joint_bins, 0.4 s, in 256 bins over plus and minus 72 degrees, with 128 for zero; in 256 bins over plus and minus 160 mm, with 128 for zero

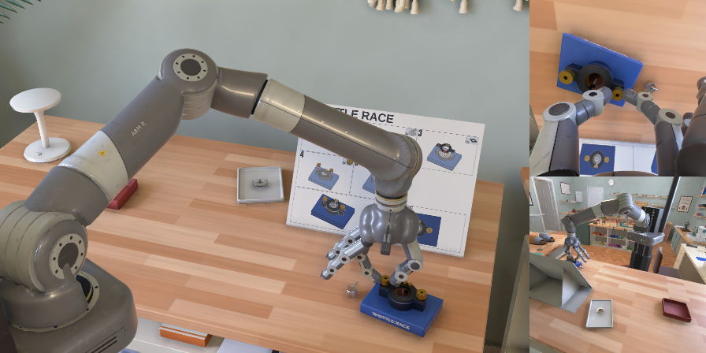R joints -14 69 -61 84 43 80 160, 643 -193 79, 0 0 -100, -46 89 0, 14, tips 0 -20 175, 30 116 164, 0 17 177, -30 117 164. Torso joints 907. Base. Camera -292 -786 1013, 60 59 -54, 69 -73 -3

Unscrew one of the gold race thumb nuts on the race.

136 117 145 128 115 115 60 0 128 129 128 128 120 133 128 127 128 128 121 133 128 128 128 128
